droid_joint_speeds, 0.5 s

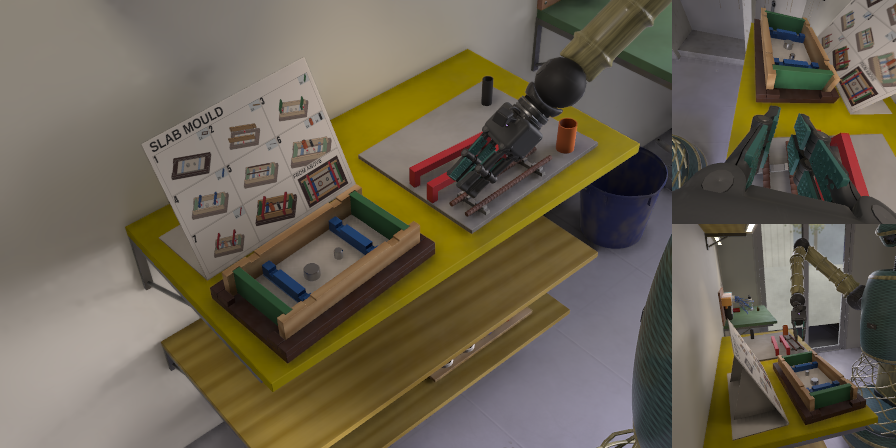R joints 151 42 19 136 55 -2 53, 593 -98 93, 36 68 -64, 89 -46 0, 23. Torso joints 403. Base. Camera -63 958 1141, 50 -54 -68, -77 -63 -7

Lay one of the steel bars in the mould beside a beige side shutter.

[0.19, -0.38, -0.61, -0.13, -0.58, -0.79, 0.07, 0.80, 0.001, 0.000, 0.000, 0.000]
